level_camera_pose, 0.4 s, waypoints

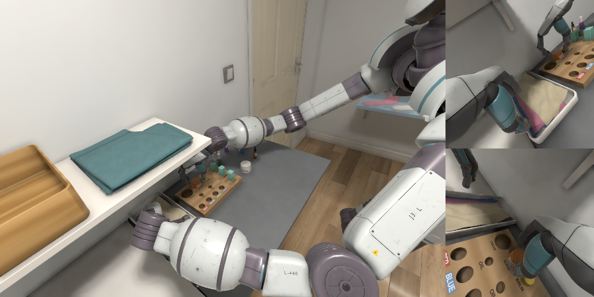R -201 682 746, -5 100 0, -99 -5 9, 57, tips 22 19 153, 30 96 155, 6 97 155. L -294 660 473, -10 98 18, 50 20 -84, 74, tips 21 -10 153, 30 -105 155, 5 -105 154. Base. Camera 755, -5 57 82, 100 9 0
R450671437495600500401495509057t500500500i500500500m500500500 L426665368490598518550520416074t500500500i500500500m500500500 B500500500

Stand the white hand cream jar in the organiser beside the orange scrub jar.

R460661442495600500401495509060t500499500i500501500m500502500 L426665368490598518550520416075
